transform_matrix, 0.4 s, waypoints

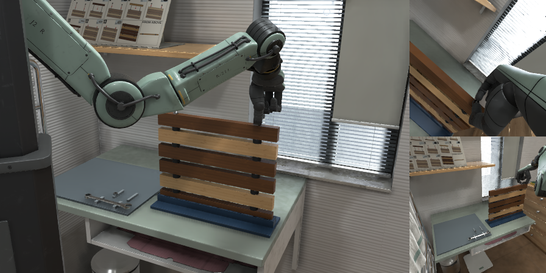R 159 -644 1043, 0 0 -100, 80 -61 0, 1, tips 23 39 130, 25 66 132, 8 54 86, -13 49 76. Base. Camera -745 -152 1342, 89 -33 -31, -34 -94 1
matrix: 0.605 0.796 0.001 0.159 0.796 -0.605 -0.005 -0.644 -0.003 0.004 -1.000 1.043; gripper: 0.001; thumb: 0.023 0.039 0.130; index: 0.025 0.066 0.132; middle: 0.008 0.054 0.086; ring: -0.013 0.049 0.076
base: 0.000 0.000 0.000

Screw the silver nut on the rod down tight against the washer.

matrix: 0.605 0.796 0.001 0.159 0.796 -0.605 -0.004 -0.643 -0.002 0.003 -1.000 1.041; gripper: 0.006; thumb: 0.020 0.036 0.129; index: 0.028 0.070 0.131
